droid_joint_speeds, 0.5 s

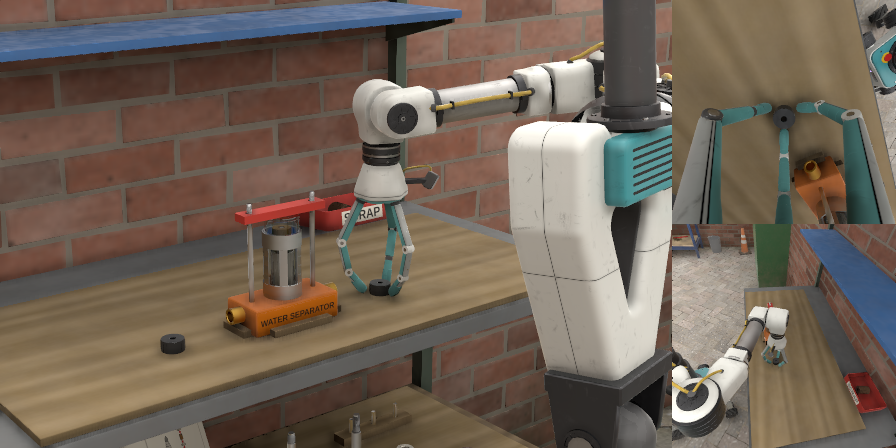R joints 98 61 -98 116 88 -84 -54, 548 -290 27, 0 0 -100, -33 94 0, 44, tips 0 -29 200, 25 14 200, -25 14 200. Torso joints 287. Base. Camera -491 1066 637, 61 -74 -29, -77 -64 -1

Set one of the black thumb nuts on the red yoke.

[0.00, 0.00, 0.00, 0.00, 0.00, 0.00, 0.00, 0.91, 0.000, 0.029, -0.006, -0.032, -0.019, -0.007, 0.031, -0.018, -0.007, 0.000, 0.000, 0.000, 0.000]
